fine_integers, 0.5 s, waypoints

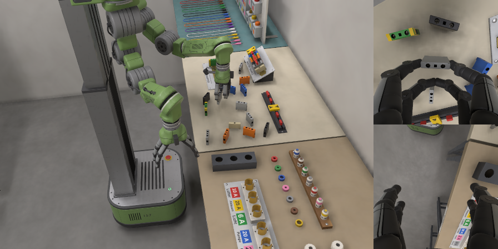R 221 -562 142, 0 0 -100, 98 22 0, 126, tips 18 -74 147, 18 74 147, -18 74 147, -18 -74 147. L 462 -120 64, 0 -1 -100, 37 93 -1, 44, tips 18 29 145, 18 -31 146, -18 -4 138, -18 4 138. Base. Camera 256 -1462 1057, 1 76 -65, 99 -8 -7
22084,-56180,14153,-19648,-24480,-49,12610,1842,-7385,14667,1842,7367,14672,-1842,7367,14672,-1842,-7368,14672,46197,-11955,6412,5991,30791,-119,4425,1795,2939,14520,1842,-3086,14611,-1842,-443,13795,-1842,443,13797,0,0,0

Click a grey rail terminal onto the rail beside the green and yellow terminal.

22037,-56156,14168,-19654,-24484,-56,12610,1842,-7381,14668,1842,7362,14674,-1842,7362,14675,-1842,-7362,14675,46503,-1929,10476,11467,29196,-52,2949,1833,-1984,11577,1842,3467,9517,-1842,3359,10492,-1842,-3361,10492,0,21,2
